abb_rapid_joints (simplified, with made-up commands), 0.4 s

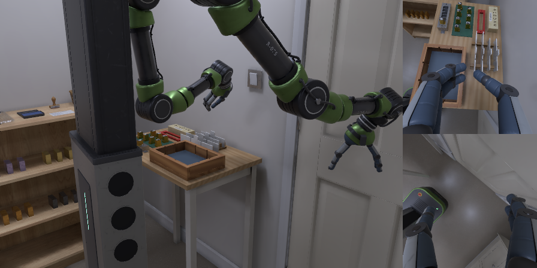R joints 6 37 51 29 -114 35, 652 -212 174, 13 10 -99, 78 -63 4, 126, tips 0 -75 146, 12 74 147, -12 74 147. L joints 12 2 110 -28 -66 163, 507 446 264, -9 61 -79, 99 15 0, 13, tips 0 15 145, 12 -15 147, -12 -15 147. Torso joints 803. Base. Camera -355 -880 639, 50 81 -31, 85 -52 0
T_ROB_R: MoveAbsJ [5.5,37.1,50.9,28.6,-114.3,35.4], v10, fine, tool0;
T_ROB_R: g_MoveTo 126.1;
T_ROB_R: Set_thumb [0.0,-74.8,145.6];
T_ROB_R: Set_index [11.5,73.6,146.7];
T_ROB_R: Set_middle [-11.5,73.6,146.7];
T_ROB_L: MoveAbsJ [11.9,1.9,109.5,-28.2,-66.3,162.9], v10, fine, tool0;
T_ROB_L: g_MoveTo 12.9;
T_ROB_L: Set_thumb [0.0,15.2,145.0];
T_ROB_L: Set_index [11.5,-14.8,146.6];
T_ROB_L: Set_middle [-11.5,-14.8,146.6];
Set_torso [802.9];
Set_base [0.0,0.0,0.0];

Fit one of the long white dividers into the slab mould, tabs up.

T_ROB_R: MoveAbsJ [5.5,37.1,50.8,28.6,-114.3,35.4], v150, fine, tool0;
T_ROB_L: MoveAbsJ [12.0,1.9,109.5,-28.0,-66.2,162.8], v150, fine, tool0;
T_ROB_L: g_MoveTo 13.1;
T_ROB_L: Set_thumb [0.0,15.5,145.1];
T_ROB_L: Set_index [11.5,-15.1,146.7];
T_ROB_L: Set_middle [-11.5,-15.1,146.7];
Set_torso [759.7];
